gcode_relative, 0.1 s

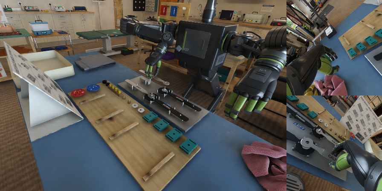R 345 -81 78, 3 -1 -100, 100 0 3, 22, tips 15 28 124, 24 64 125, 6 65 125, -10 43 56, -22 42 51. L 478 392 181, 0 1 -100, -100 -1 0, 24, tips 15 -27 125, 24 -67 125, 6 -67 125, -10 -40 66, -21 -39 60. Base. Camera 906 456 440, -57 -62 -55, -76 65 4

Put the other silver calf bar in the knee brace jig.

T1 G91 G1 X2.0 Y-0.7 Z-1.8 A0.0 B0.0 C0.0 S7.4
T2 G91 G1 X0.0 Y0.0 Z0.0 A0.0 B0.0 C0.0 S24.3
